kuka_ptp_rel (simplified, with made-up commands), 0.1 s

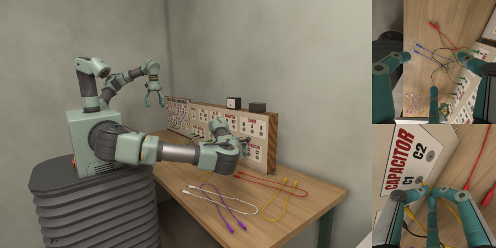R joints 75 33 -74 95 72 -94 -90, 672 -172 899, 63 -1 -77, -77 2 -63, 6, tips 0 -18 147, 7 0 142, -9 1 142. L joints 135 53 -107 96 -116 135 34, 445 341 1149, 5 4 -100, 74 67 7, 96, tips 0 56 147, 48 -28 147, -48 -28 146. Torso joints 302. Base. Camera -70 -883 1330, 49 84 -24, 85 -52 -6

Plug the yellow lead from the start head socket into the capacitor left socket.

R: PTP_REL {A1 0.13, A2 -0.28, A3 0.07, A4 -0.84, A5 -0.01, A6 0.38, A7 -0.65}
R: GRIP(0.0)
L: GRIP(95.5)
